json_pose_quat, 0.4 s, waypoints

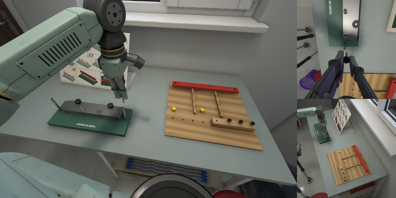R 489 265 184, 0 0 -100, 96 29 0, 12. Base. Camera 228 34 505, 62 30 -73, 43 -90 0
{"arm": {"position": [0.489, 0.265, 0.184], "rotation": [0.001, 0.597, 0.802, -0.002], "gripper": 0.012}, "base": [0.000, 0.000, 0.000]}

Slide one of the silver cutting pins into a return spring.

{"arm": {"position": [0.472, 0.307, 0.135], "rotation": [-0.001, 0.597, 0.802, -0.001], "gripper": 0.007}}
